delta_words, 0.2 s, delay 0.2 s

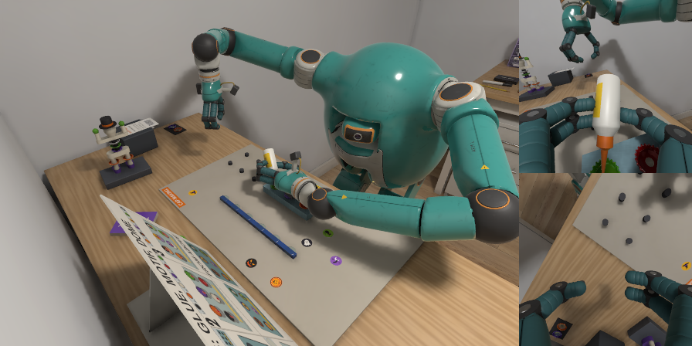R -158 438 874, 0 100 1, -17 1 -99, 48, tips 0 -33 129, 12 32 130, -12 32 130. L 1 490 708, -51 11 85, 85 24 47, 25, tips 0 23 129, 12 -19 131, -12 -18 131. Base. Camera 557, -3 59 81, 100 5 0

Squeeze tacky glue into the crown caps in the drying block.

R right 0 open 1t500500500i500500500m500500500 L right 33 up 1 near 37 tipaway 0 close 15t500493497i500508497m500504498 B500500500
